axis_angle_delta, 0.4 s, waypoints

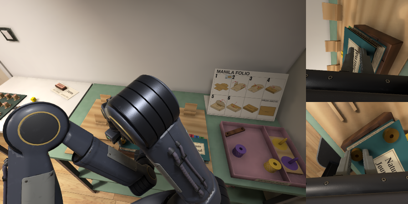R 421 -47 101, 0 0 -100, 47 -89 0, 23. L 354 -147 106, 74 -38 -56, -50 26 -83, 12. Base. Camera 46 -33 713, 64 -29 -71, -41 -91 0

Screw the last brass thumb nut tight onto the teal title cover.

right position: 0.0 0.0 -0.1; rotation: 0.13 0.94 0.32 0.1; gripper: 3.3
left position: 0.0 0.0 -0.4; rotation: 0.47 0.88 -0.08 0.7; gripper: 1.3
base: 0.0 0.0 0.0
